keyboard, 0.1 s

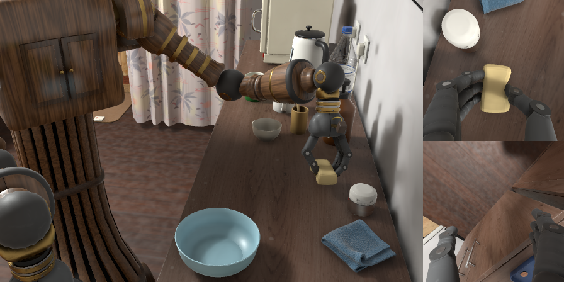R -256 593 435, 0 100 0, 82 0 57, 126, tips 0 -75 145, 23 74 147, 0 74 147, -23 74 147. L 293 588 913, 0 94 -35, -100 -2 -6, 31, tips 0 25 144, 23 -24 146, 0 -25 146, -23 -24 146. Camera 1446, 0 49 87, 100 0 0

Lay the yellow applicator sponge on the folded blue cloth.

L> d2 r12 s17 q4 j1 x16
